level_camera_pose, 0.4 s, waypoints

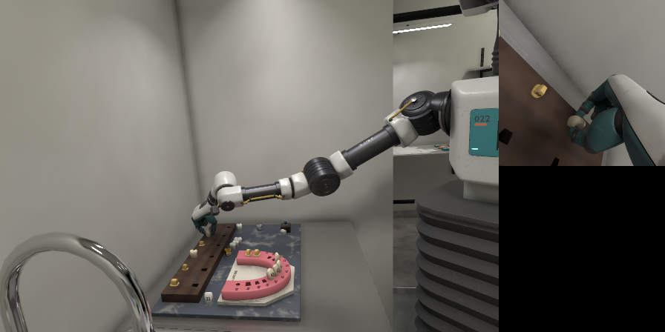R -196 433 1025, 6 94 33, -99 0 17, 7, tips 15 28 124, 16 57 125, 7 43 72, -10 40 64, -21 40 58. Base. Camera 486, -2 19 98, 100 9 0
R451608506506594533401500517007t500500500i500500500m500500500r500500500l500500500 B500500500

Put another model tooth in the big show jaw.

R451604506506594533401500517000t501512497i503486495m500500496r500500496l500500497
